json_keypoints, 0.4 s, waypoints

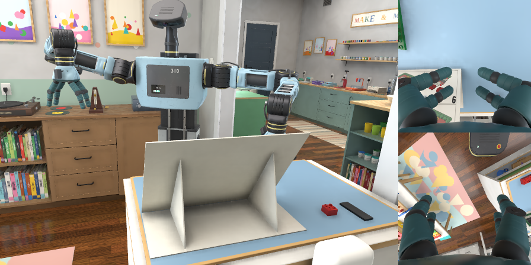R 426 -279 273, 0 0 -100, 0 100 0, 112, tips 19 -66 131, 19 66 131, -19 66 131, -19 -66 131. L 435 452 95, 0 -1 -100, -42 91 -1, 38, tips 19 27 112, 19 -27 111, -19 -27 112, -19 27 111. Base. Camera 1323 350 460, -95 -16 -27, -17 98 3
{"right": {"points": [426.4, -279.5, 392.9, 426.2, -345.3, 272.9, 426.2, -213.6, 273.0], "thumb": [18.6, -65.9, 131.2], "index": [18.6, 65.7, 131.2], "middle": [-18.6, 65.7, 131.2], "ring": [-18.6, -65.7, 131.2]}, "left": {"points": [435.6, 453.2, 215.1, 423.3, 478.0, 94.8, 447.6, 425.6, 95.4], "thumb": [18.6, 27.2, 111.8], "index": [18.6, -26.8, 111.5], "middle": [-18.6, -26.8, 111.5], "ring": [-18.6, 27.0, 111.3]}, "base": [0.0, 0.0, 0.000]}

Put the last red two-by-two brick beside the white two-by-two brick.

{"right": {"points": [426.3, -279.1, 393.0, 426.0, -345.0, 273.0, 426.0, -213.3, 273.0]}, "left": {"points": [419.9, 613.5, 202.6, 402.6, 636.8, 82.5, 436.8, 589.3, 82.6], "thumb": [18.6, 27.0, 111.2], "index": [18.6, -27.4, 111.8], "middle": [-18.6, -26.7, 111.6], "ring": [-18.6, 27.5, 111.3]}}
